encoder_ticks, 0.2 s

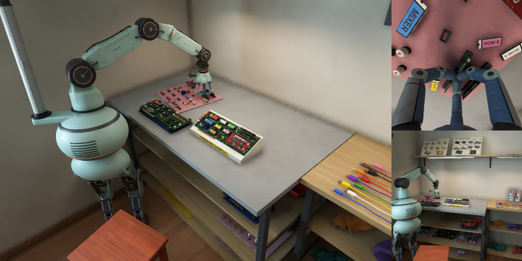R joints 64 61 65 9 52 -6, 250 -584 20, 0 0 -100, 45 -90 0, 3, tips 0 -11 132, 7 5 133, -7 5 132. Torso joints 281. Base. Camera -1304 -469 805, 83 -2 -55, -7 -100 -6
2781,2737,2787,2145,2635,1979,3,0,-11,132,7,5,133,-7,5,132,281,0,0,2048

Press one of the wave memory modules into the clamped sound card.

2782,2720,2796,2145,2643,1979,0,0,-8,130,2,1,129,-2,1,128,281,0,0,2048
